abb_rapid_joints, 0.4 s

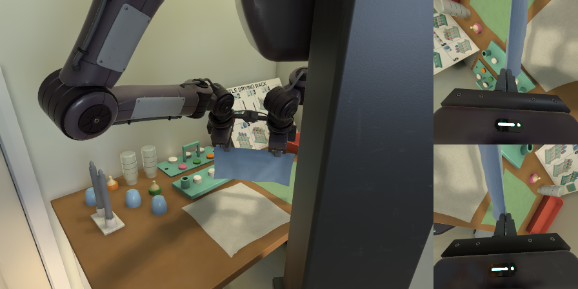R joints 32 21 -82 98 -44 -83 48, 375 -5 179, 48 -12 -87, 84 -21 50, 2. L joints -13 35 -29 112 -13 -54 -48, 412 147 180, 48 -13 -87, -84 21 -50, 2. Torso joints 943. Base. Camera -397 166 556, 91 2 -41, 1 -100 -1
T_ROB_R: MoveAbsJ [32.1,20.6,-81.8,98.4,-44.0,-83.2,47.6], vmax, fine, tool0;
T_ROB_R: g_MoveTo 2.2;
T_ROB_L: MoveAbsJ [-12.9,34.6,-29.4,112.0,-12.8,-53.9,-47.5], vmax, fine, tool0;
T_ROB_L: g_MoveTo 2.2;
Set_torso [943.0];
Set_base [0.0,0.0,0.0];

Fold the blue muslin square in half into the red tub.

T_ROB_R: MoveAbsJ [32.1,20.6,-81.8,98.4,-44.0,-83.3,47.7], vmax, fine, tool0;
T_ROB_R: g_MoveTo 0.0;
T_ROB_L: MoveAbsJ [-12.9,34.7,-29.4,112.1,-12.6,-53.8,-47.6], vmax, fine, tool0;
T_ROB_L: g_MoveTo 0.0;
Set_base [23.3,18.6,-13.3];
